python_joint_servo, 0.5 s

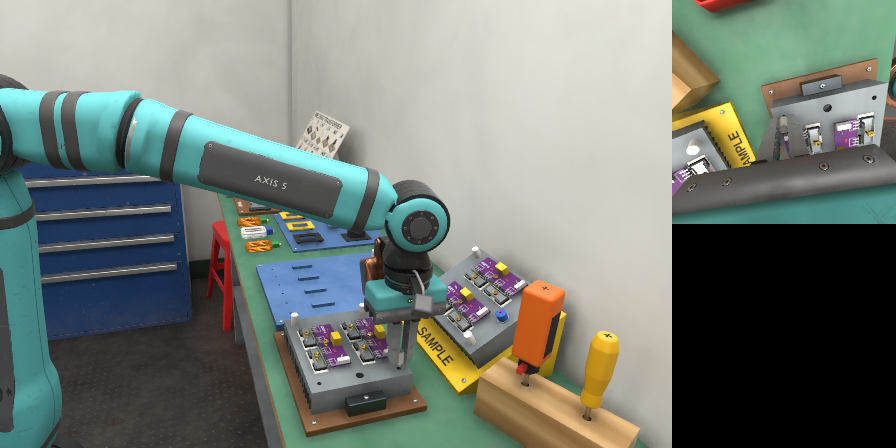R joints 57 0 106 0 74 -104, 382 -496 64, 0 0 -100, -73 68 0, 11. Base. Camera -185 -690 497, 82 45 -36, 49 -87 3
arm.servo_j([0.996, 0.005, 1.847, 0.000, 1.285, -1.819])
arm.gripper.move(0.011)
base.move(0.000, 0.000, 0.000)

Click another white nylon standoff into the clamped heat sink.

arm.servo_j([0.996, 0.010, 1.866, 0.000, 1.261, -1.820])
arm.gripper.move(0.000)
